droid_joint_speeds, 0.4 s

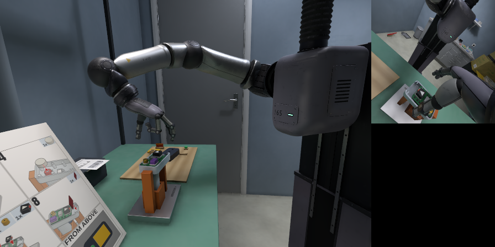R joints 114 14 50 62 153 104 59, 476 -71 196, -7 -18 -98, -93 38 0, 81, tips 13 -9 104, 20 87 105, 5 87 105, -8 34 56. Torso joints 809. Base. Camera 499 407 329, -22 -95 -21, -97 23 -4

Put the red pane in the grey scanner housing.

[0.10, 0.16, -0.06, 0.21, -0.25, 0.14, -0.35, 0.47, -0.001, 0.046, 0.002, -0.001, -0.042, 0.001, 0.000, -0.040, 0.000, 0.000, 0.000, 0.000, 0.000, 0.000, 0.000, 0.000]
